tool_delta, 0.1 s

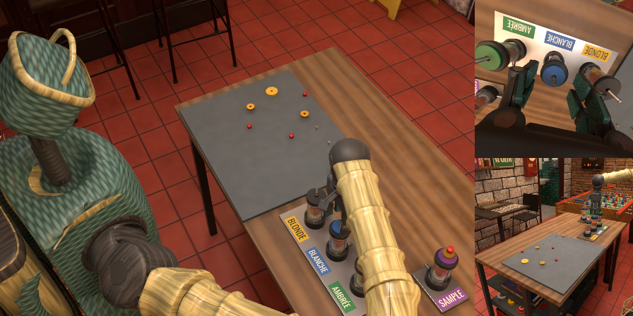R 176 1110 738, 0 100 0, -43 0 90, 59. Base. Camera 2124, -6 76 65, 100 7 0

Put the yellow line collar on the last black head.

R495516471500500500501 B500500500
